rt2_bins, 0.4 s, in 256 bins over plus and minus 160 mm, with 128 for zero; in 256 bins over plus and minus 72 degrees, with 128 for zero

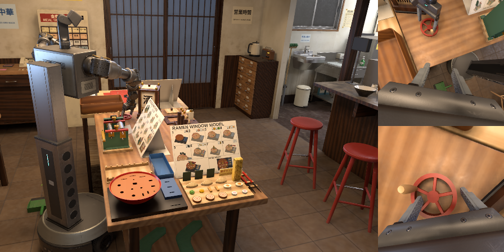R 605 7 33, 4 37 -93, 99 -11 0, 91. L 433 214 284, 10 -40 -91, -97 -26 0, 53. Base. Camera -1264 -1582 941, 82 44 -38, 48 -87 4

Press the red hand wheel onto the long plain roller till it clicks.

0 129 132 119 128 128 128 43 128 128 128 128 128 128 131 128 128 128
